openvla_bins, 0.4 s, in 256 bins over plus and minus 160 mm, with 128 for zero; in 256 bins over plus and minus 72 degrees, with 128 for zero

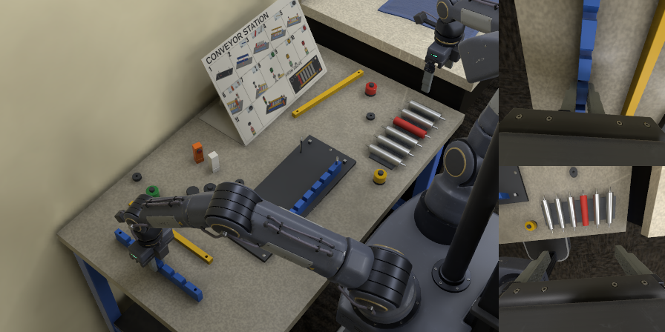R 503 -242 1706, 3 64 77, 65 -60 47, 110. L -238 251 1647, 3 64 77, 64 -61 47, 16. Base. Camera 1447, -3 -63 -77

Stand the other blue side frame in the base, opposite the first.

128 128 128 128 128 128 255 127 83 75 128 128 128 0 128 128 128
